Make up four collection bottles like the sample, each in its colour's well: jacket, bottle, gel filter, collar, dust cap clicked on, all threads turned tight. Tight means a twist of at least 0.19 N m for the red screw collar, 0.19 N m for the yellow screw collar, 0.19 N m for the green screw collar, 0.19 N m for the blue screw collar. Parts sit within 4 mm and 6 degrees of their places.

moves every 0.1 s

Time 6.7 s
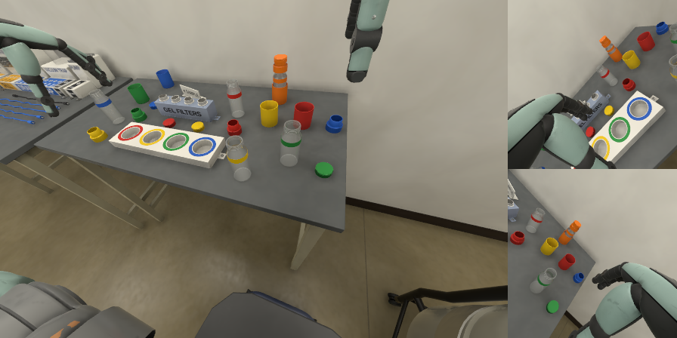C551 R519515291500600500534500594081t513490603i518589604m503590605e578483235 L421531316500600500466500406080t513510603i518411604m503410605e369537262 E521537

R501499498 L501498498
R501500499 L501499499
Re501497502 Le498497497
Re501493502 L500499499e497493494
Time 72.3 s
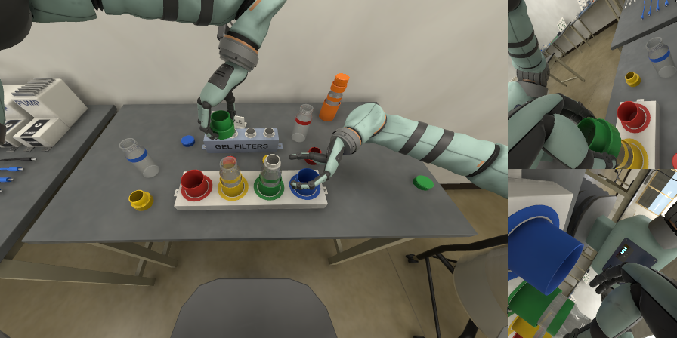C554 R522584304405529507492500400068t513499604i518579605m503580605e613559274 L482560316499600500557500582042t513490605i517436605m503436605e441504289 E500543

R499506498500505500500 L528507487500461499500
L528509487500461499500
R499499499 L529509486500462499500
L531509485500461499500
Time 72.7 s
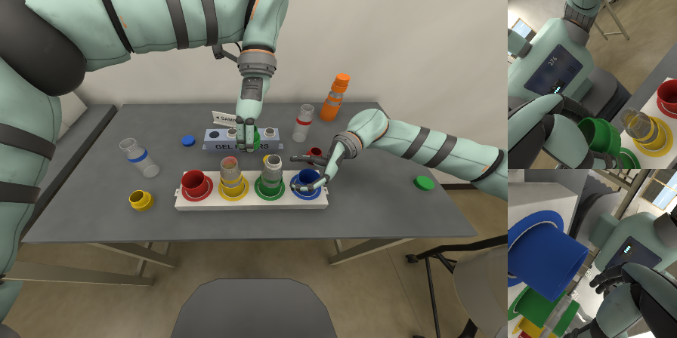C554 R522585304405529510490500401068t513499604i518579605m503580605e615559272 L494563311499600500509500600042t513490605i517436605m503436605e438518295 E500543

L530509485500462499500
L528508487500464499500
L522506490500470498500
L513503493500481498500
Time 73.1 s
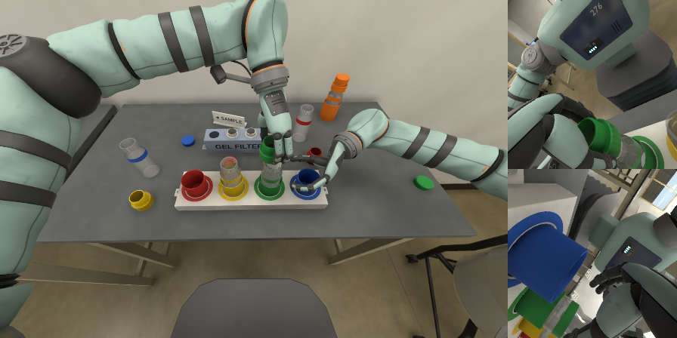C554 R522585304405529509490500400068t513499604i518579605m503580605e615559272 L507567305499600500454500589042t513490605i517436605m503436605e434528298 E500543

L506501496500491499500
L502500498500497499500t502469492i500519495m500511497
L500499499500499499500t501475495i500515497m500509498
L498499499
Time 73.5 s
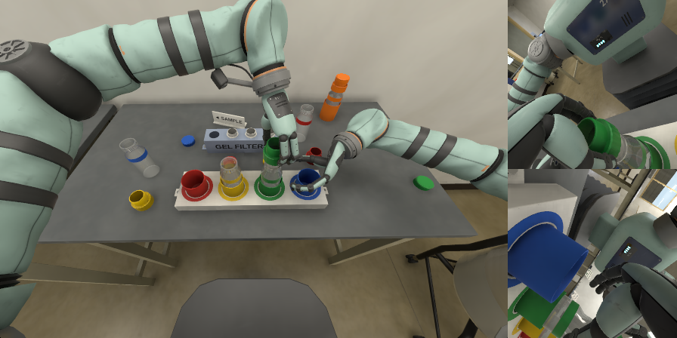C554 R522585304405529509490500400068t513499604i518579605m503580605e615559272 L509568305500600500450500586042t513490604i518436605m503436605e433530299 E500543

hold
hold
hold
hold
R498498499 L498500499
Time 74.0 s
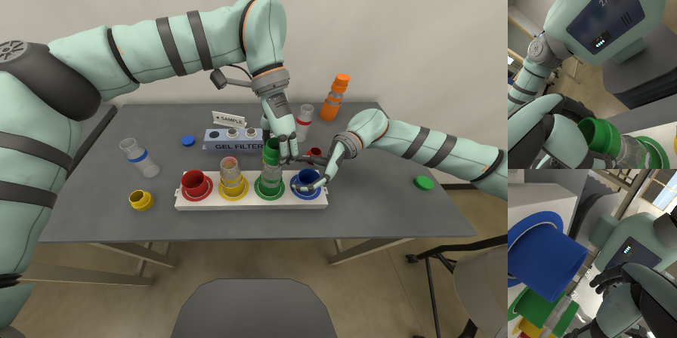C554 R522585304405529509490500400068t513499604i518579605m503580605e615559272 L508568305500600500450500587042t512490604i518436605m503436605e433530299 E500543

R497498499
L498499498
hold
hold
R497500499 L499500499
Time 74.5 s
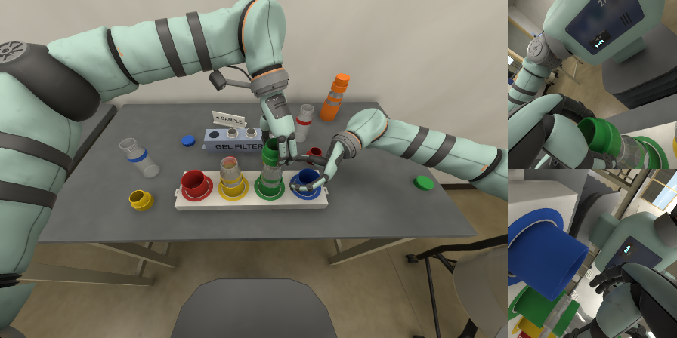C554 R522585304405529509490500400068t513499604i518579605m503580605e615559272 L508568305500600500450500587042t512490604i518436605m503436605e432530299 E500543

R493502500 L500502500
R486504501 L500506500
R480505502 L499510499
R478505502 L498512499
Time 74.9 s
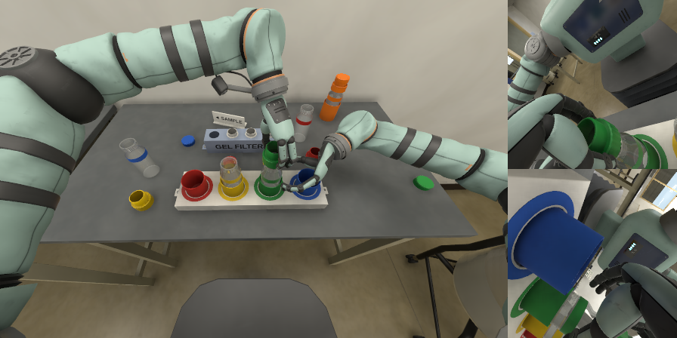C554 R516587305405529509490500400068t513499604i518579605m503580605e611562276 L508571305500600500450500587042t512490604i518436605m503436605e432532299 E500543

R479505501t500503500i500496500m500497500 L498511499
R485503500500501500500t500505500i500494500m500495500 L499507499
R492501499t500505500i500494500m500495500 L499503499
R496499498t499505500i500494500m500495500 L500501498
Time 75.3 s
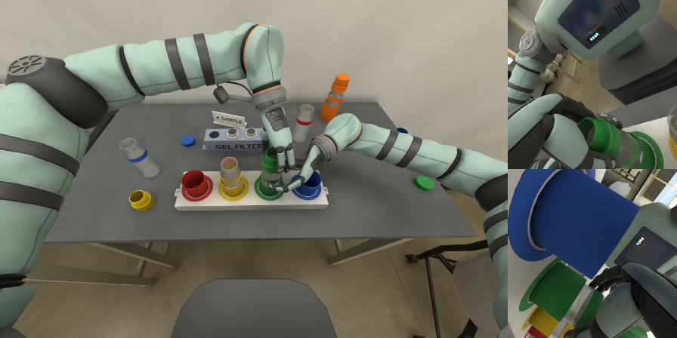C554 R510589306405529510490500401061t513502604i518575605m503576605e608564278 L508575305500600500450500587042t512490604i518436605m503436605e432534299 E500543

R498499499t499505500i500494500m500495500 Lt502474495i499517496m501510497
Rt500505500i500494500m500495500 L499500499t502471493i499519495m501511497
Rt500505500i500498500m500495500 Lt503467492i499521495m501512497
Rt500505500i499500500m500495500 Lt503466491i499521494
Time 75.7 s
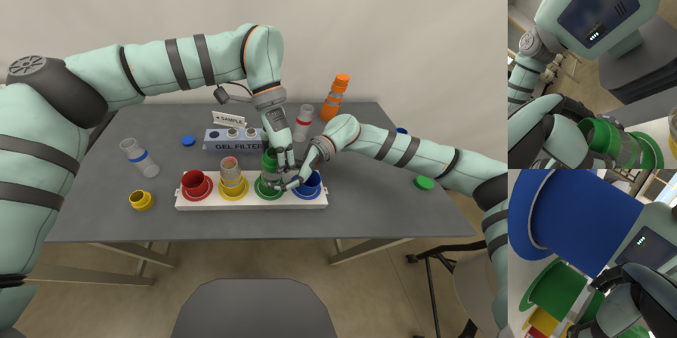C554 R509589306405529510490500401049t513508604i518570605m503570605e607565279 L508575305500600500450500587042t512490604i518436605m503436605e432534300 E500543

Rt500505500m500499500
Rt500501500i500499500
Rt501512499i500491500m500495499
Rt502524496i500483498m500490498
Rt502532491i500478496m500487497
L499500499500503500500
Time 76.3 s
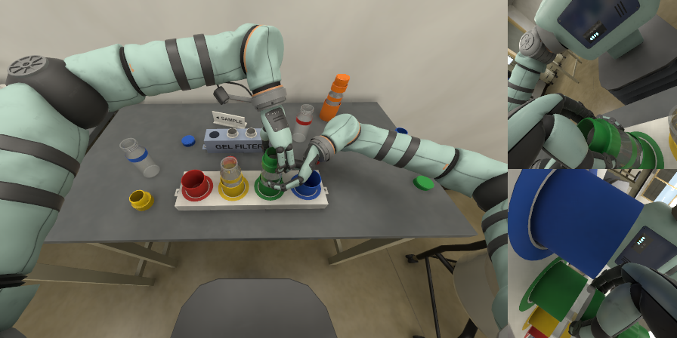C554 R509589306405529510490500401043t513513605i518568605m503568605e607565279 L508575305500600500450500587042t512490604i518436605m503436605e432534300 E500543

Rt502532491i499477495m500486497 L499500499500518500500t503468492i499520495
L498500499500535500500
L499501499500546500500t502469493i500519495m501511497
L499501500501551500500
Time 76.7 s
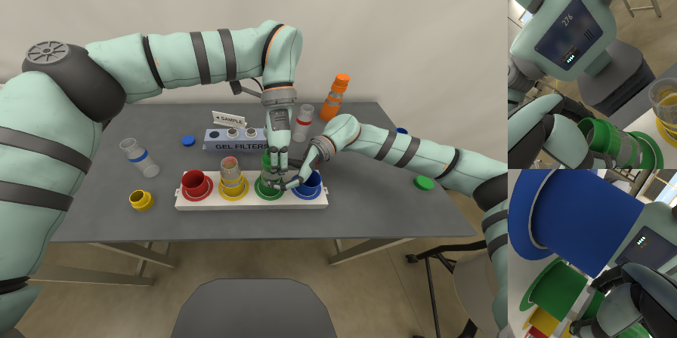C554 R509589306405529510489500401042t513513605i517567605m503567605e607565279 L508575305500600500494500600042t513490604i518436605m503436605e444529299 E500543

L499500500501553500500
L498501500500554500500t502470493
L498501500500553501500t502471493
L499500500501553501500
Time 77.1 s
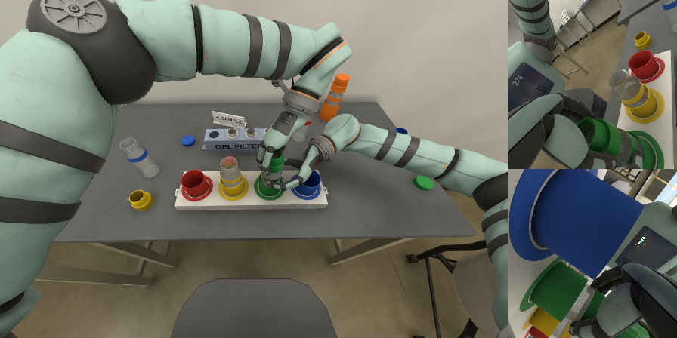C554 R509589306405529510489500401042t513513605i517567605m503567605e607565279 L508575306500600499568500573042t513491604i519436605m504436605e461517292 E500543

L499500500501554500500i498518495
L499501500501554500500
L499500500500554500500
L499500500500554500500
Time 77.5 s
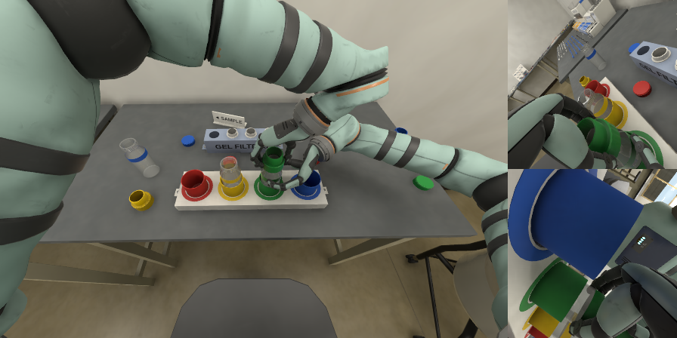C554 R509589306405529510489500401042t513513605i517567605m503567605e607565279 L508575306500600500600500501042t513491604i517436605m503436605e466507285 E500543

L500500500501554500500
L500500499500553500500
L500500499500553500500
L500500499500554500500e468495505
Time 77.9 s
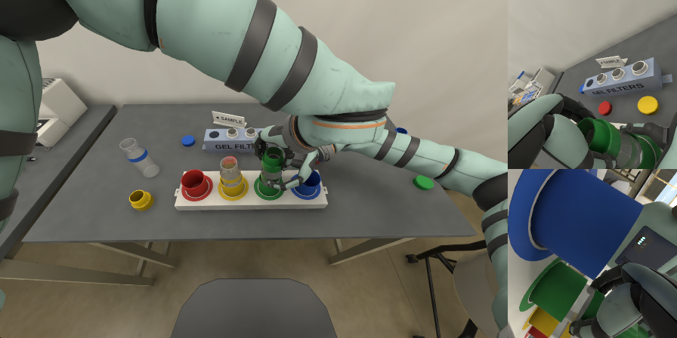C554 R509589306405529510489500401042t513513605i517567605m503567605e607565279 L508575307500600500569500428042t513491604i517436605m503436605e457500284 E500543

L500500498500554500500
L500501498500553499500
R499498499 L500501498500553499500
L500500497500552500500
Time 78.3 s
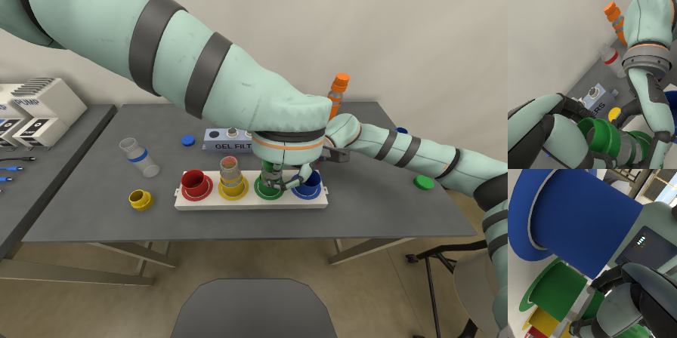C554 R509589306405529510489500401042t513513605i517567605m503567605e607565279 L509575307500600500494500400042t513491604i517436605m503436605e439500286 E500543

L500500497500544500500
L499500498500534499500t501478496i500514497m500508498
L499500498500519499500t500492500i500505500m500503500
L499499498500507500500t500501500i500499500m500499500
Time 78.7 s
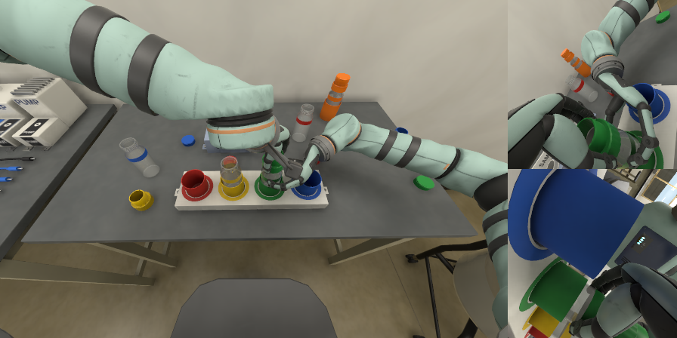C554 R509589306405529510489500401042t513513605i517567605m503567605e608565279 L509575306500600500448500415042t513491604i518436605m503436605e426505287 E500543

L500499498t500501500
Lt500501500i500499500m500498500
Lt500502500i500498500m500498500
Lt500505500i500495500m501494500
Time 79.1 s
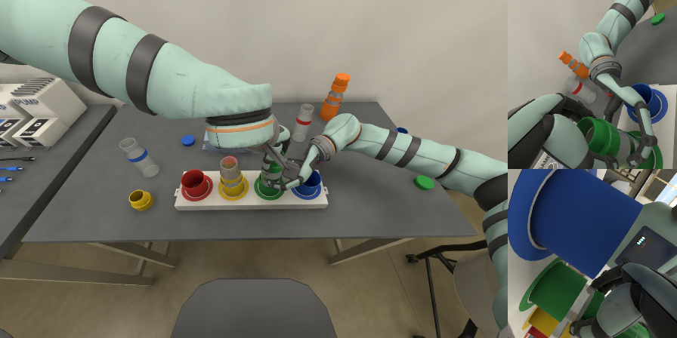C554 R509589306405529510489500401042t512513605i517567605m503567605e607565279 L509575306500600500445500416048t513493604i518433605m503433606e426505287 E500543

Lt500505500i500491500m501491500
Lt500503500i500494500m501493500
L499498499t500501500
L499498499500496500500t500499500
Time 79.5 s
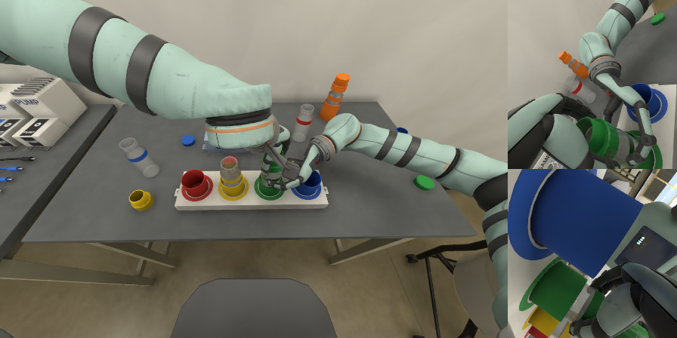C554 R509589306405529510490500401042t512513605i517567605m503567605e607565279 L509575306500600500445500416059t513497604i518425605m504425606e426505287 E500543

L499498500500479500500
L500499500500462500500
L500499499500452500500
Rt502532490m501488497 L500498499500447500500m500501500
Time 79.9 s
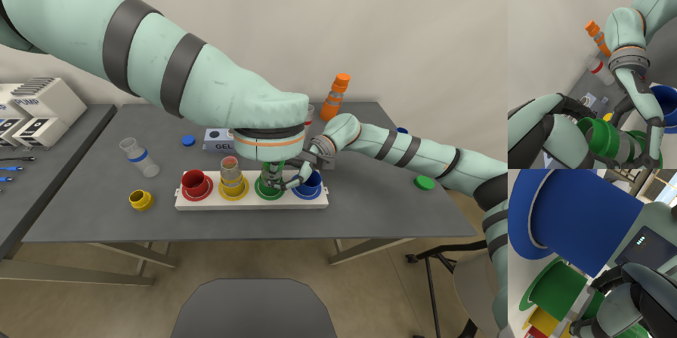C554 R509589306405529510490500401042t512513605i517567605m503567605e608565279 L509575306500600499492499400059t513497604i518425605m504425606e439501286 E500543

L499498500501445500500
L498498500501445501500
L497498499500445501500
L498499498500446500500
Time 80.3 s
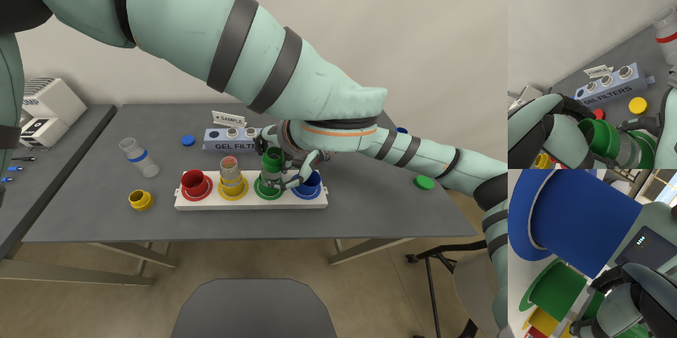C554 R509589306405529510490500401042t512513605i517567605m503567605e607565279 L508575307500600499570499428058t513497604i518425605m504426606e457500283 E500543

L498499498501446500500
L498499498500446501500e520519505
L498499498500446500500
L498499498500446500500
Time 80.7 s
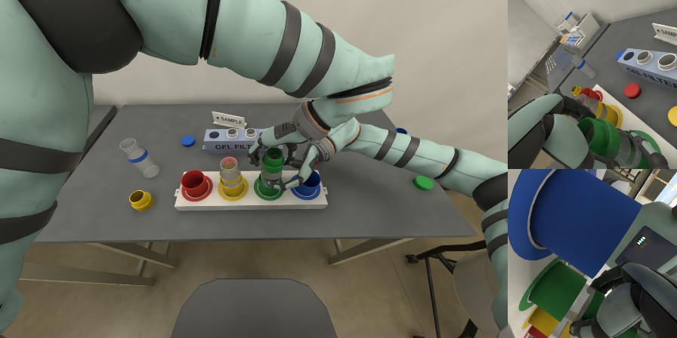C554 R509589306405529510490500401042t512513605i517567605m503567605e607565279 L508576306500600500600500505058t513497604i518425605m504426606e466508285 E500543

L498499498500447500500
L498499498500447500500
L498499498500447500500
L499499497500446500500
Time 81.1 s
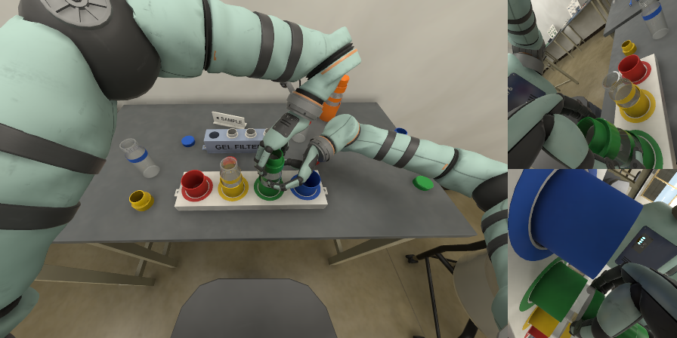C554 R509589306405529510489500401042t512513605i517567605m503567605e607565279 L508576306500600500564500577058t513497604i518425605m504426606e461518292 E500543

L499499497500446500500
L498499498500446500500
L499499498500446499500
L500499498501445499500e451527508
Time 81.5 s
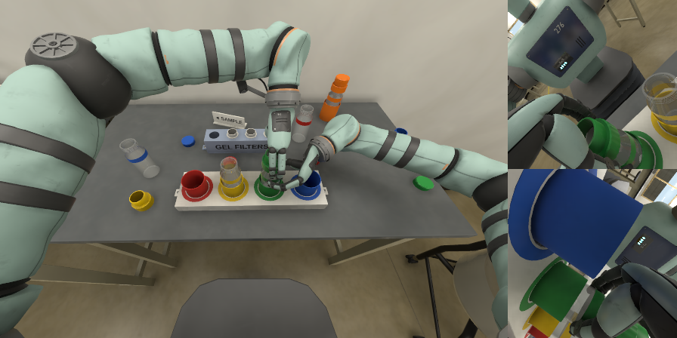C554 R509589306405529510489500401042t512513605i517567605m503567605e607565279 L508576305499600500485500599058t513497604i518425605m504426606e442529299 E500543

L500499498501445499500
L500498498500445499500
L501498498500446499500
L501498498501448499500t500497500i500504500m500503500
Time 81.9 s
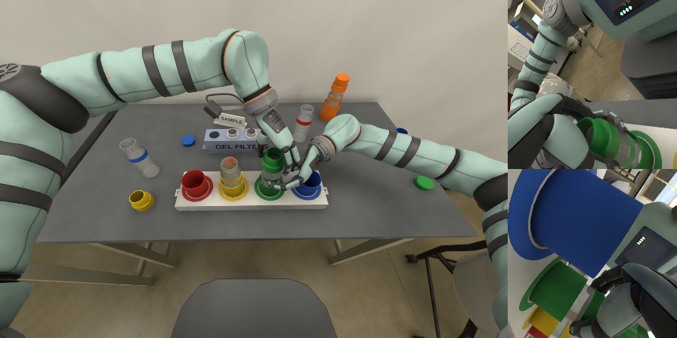C554 R509589306405529510490500401042t512513605i517567605m503567605e608565279 L509576305499600500416499554058t513497604i518425605m504426606e422535298 E500543

L501498498501456499500t500495500i500505500m500505500
L501498498500467498500t500495500i500505500
L500498499500483498500t500495500i500505500m500505500
Lt500501500i500505500m500505500
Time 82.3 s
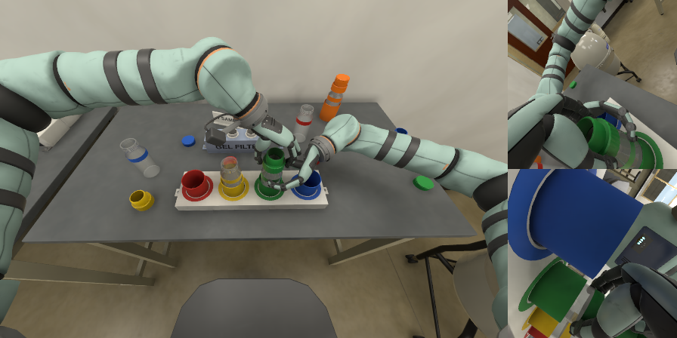C554 R509589306405529510490500401042t512513605i517567605m503567605e607565279 L509576306500600500400500507048t513492604i518431605m504431606e414533295 E500543

Lt500501500i500505500m500505500
L500498498500500500500i501500500m500506500
L500498498i500499500m499503500
Lt501488499i500506499m500503498
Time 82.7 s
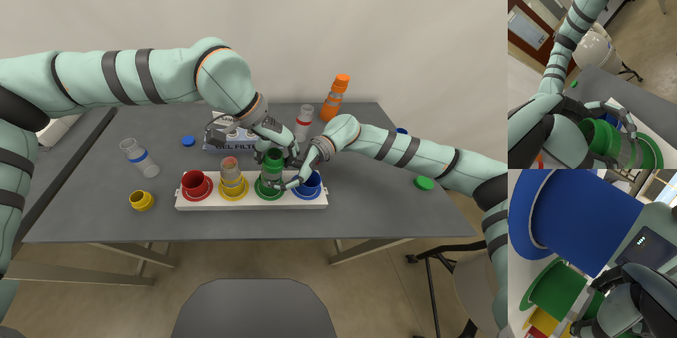C554 R509589306405529510490500401042t512513605i517567605m503567605e607565279 L509576305500600500400500507047t512494604i518433605m504435606e414533295 E500543

L499499499500504500500t502477497i499514498m500506498
L499499499500520501500t502471494i499518496m500509497
L499500499500537501500
L498500499500548500500t501472494i500519496m501512497
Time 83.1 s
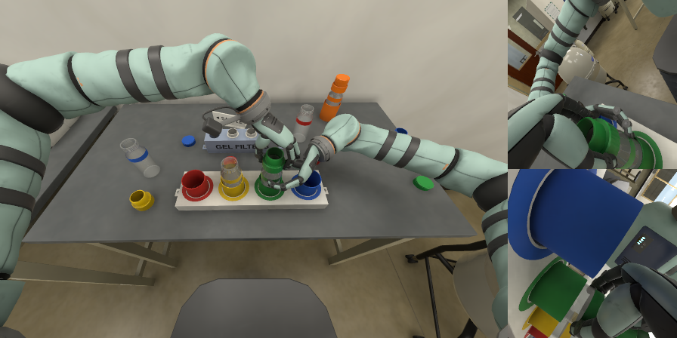C554 R509589306405529510489500401042t512513605i517567605m503567605e608565279 L509576305499600500407499536042t514490604i517435605m503435605e419535297 E500543

L498499499500553500500m501512497
L499499499500555500500t500472494
L499499499501555500500
L499499499501555500500
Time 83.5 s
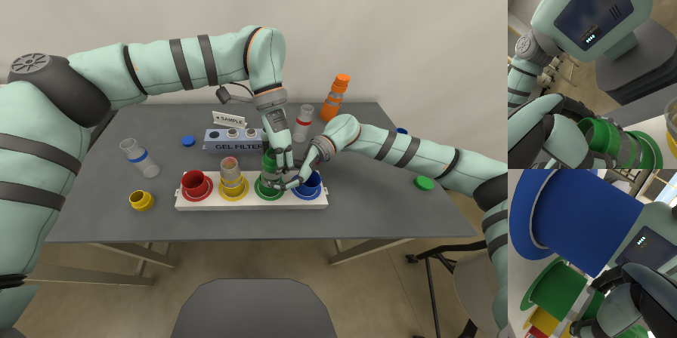C554 R509589306405529510489500401042t512513605i517567605m503567605e607565279 L508576305500600500463500593042t513491604i519436605m504436605e436532299 E500543

L498499499501555500500
L498499499501555500500
L499499500501555500500
L499499500501555501500
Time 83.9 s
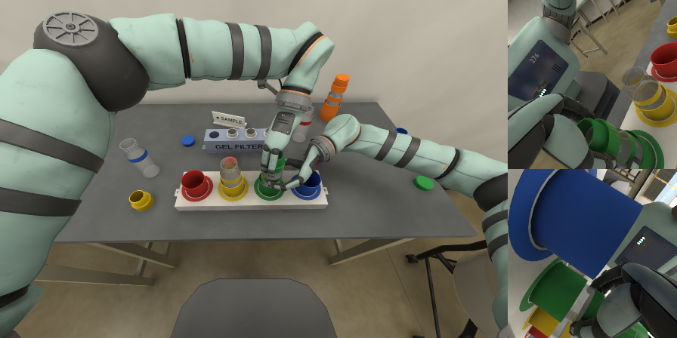C554 R509589306405529510489500401042t512513605i517567605m503567605e607565279 L508576305501600499536500593042t513491604i519436605m504436605e457521294 E500543

L498499500502555501500
L498499500502555500500
L498499501501555500500
L499499501501556500500
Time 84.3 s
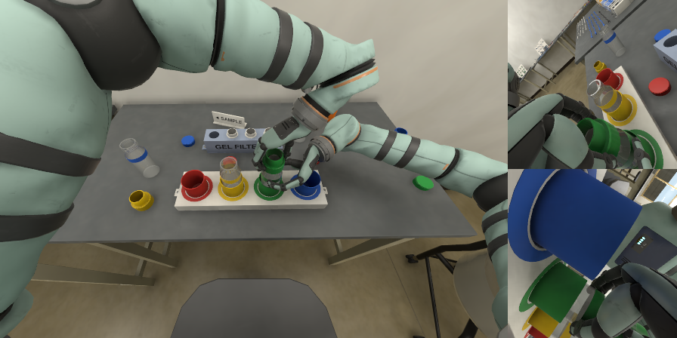C554 R509589306405529510489500401042t512513605i517567605m503567605e607565279 L508576306500600499596500527042t513490604i519436605m504436605e466510287 E500543

L499499500501556500500
L499499500501555500500
L500499500501555499500
L500499499500555499500e472491503
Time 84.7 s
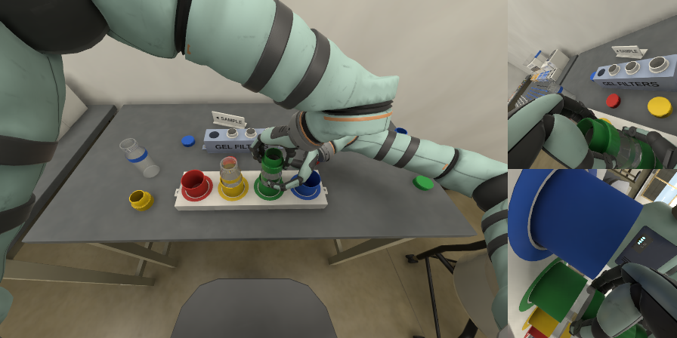C554 R509589306405529510489500401041t513513605i517567605m503567605e607565279 L508576307500600500583500445042t513491604i519436605m504436605e461502283 E500543

L500499499500554500500
L500499499500554499500
L500499498500554499500
L500499498499554500500
